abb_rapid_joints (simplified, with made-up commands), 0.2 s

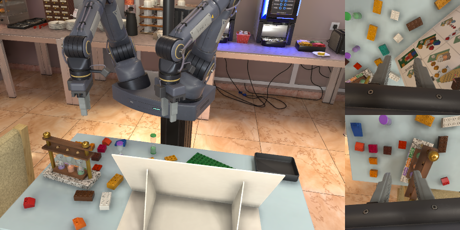R joints -37 44 -22 82 -4 64 83, 506 -41 269, -1 0 -100, 87 49 0, 38. L joints 5 17 8 103 -25 63 -14, 430 254 292, -1 0 -100, 47 88 0, 38. Torso joints 525. Base. Camera 1158 632 742, -78 -39 -48, -46 89 3
T_ROB_R: MoveAbsJ [-37.5,44.2,-21.7,81.8,-4.0,63.6,83.4], v10, fine, tool0;
T_ROB_R: g_MoveTo 38.0;
T_ROB_L: MoveAbsJ [5.3,17.1,7.5,102.9,-25.2,63.5,-13.9], v10, fine, tool0;
T_ROB_L: g_MoveTo 37.9;
Set_torso [525.2];
Set_base [0.0,0.0,0.0];

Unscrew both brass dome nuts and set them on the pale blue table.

T_ROB_R: MoveAbsJ [-36.3,46.2,-26.0,80.2,-0.9,62.8,94.7], v200, fine, tool0;
T_ROB_L: MoveAbsJ [2.6,24.4,12.1,99.5,-28.5,62.9,-27.8], v300, fine, tool0;
Set_base [0.0,-0.1,0.0];
